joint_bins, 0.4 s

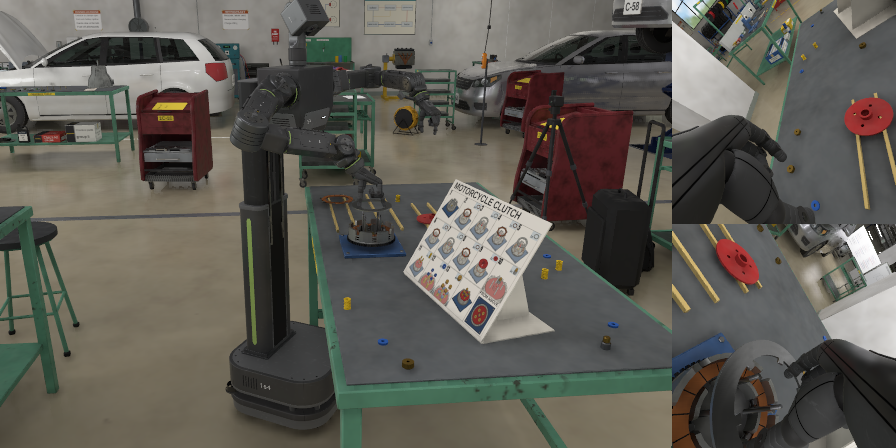R joints 46 73 -72 128 38 -49 27, 435 -244 990, 12 -19 -98, 80 60 -2, 45, tips 15 1 106, 13 82 106, 5 37 62, -9 34 56, -18 33 50. L joints 104 86 -104 125 80 -54 18, 452 301 1139, 0 0 -100, -91 42 0, 34, tips 13 -8 105, 13 -71 105, 5 -37 62, -8 -34 56, -18 -33 50. Torso joints 851. Base. Camera 1081 -1905 1504, -40 86 -31, 91 42 0

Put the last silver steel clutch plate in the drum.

128 128 128 128 127 128 128 255 127 128 127 128 128 128 128 128 128 128 128 128 128 128 128 128 128 128 128 128 128 128 106 128 128 128 128 128 128 128 128 128 128 128 128 128 128 128 128 128 128 128
